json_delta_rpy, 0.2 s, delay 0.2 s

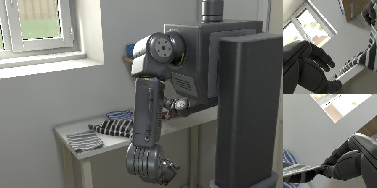R 604 -130 902, 81 10 -58, 53 32 79, 0, tips 10 36 104, 17 40 105, 1 41 107, -10 38 102, -23 40 92. L 338 90 817, 86 -9 -50, -49 5 -87, 26, tips 12 -20 104, 17 -58 105, 3 -58 105, -11 -59 102, -23 -60 92. Base. Camera -655 707 1420, 82 -50 -29, -53 -85 -3

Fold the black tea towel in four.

{}
